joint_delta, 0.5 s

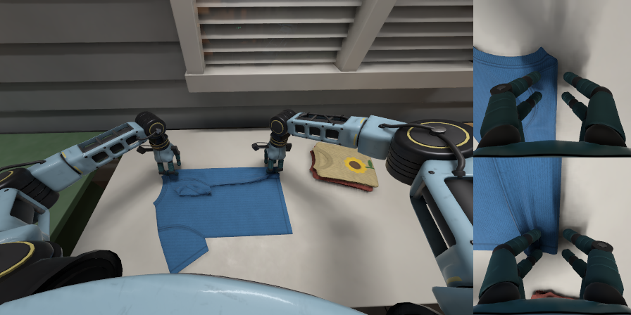R joints 91 16 -115 71 102 -69 42, 525 -81 34, -5 0 -100, 98 17 -5, 31, tips 19 -24 131, 19 24 131, -19 24 131, -19 -24 131. L joints 47 61 -57 100 -108 89 43, 454 322 36, -5 -1 -100, 98 18 -5, 33, tips 18 24 131, 19 -24 131, -19 -25 131, -19 24 131. Torso joints 685. Base. Head 8 52. Camera 129 12 578, 61 8 -79, 14 -99 0

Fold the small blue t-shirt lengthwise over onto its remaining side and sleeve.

R477490497477492510491500t500500500i500500500m500500500r500500500 L487490491481489481493501t500500500i500500500m500500500r500501500 B500500500
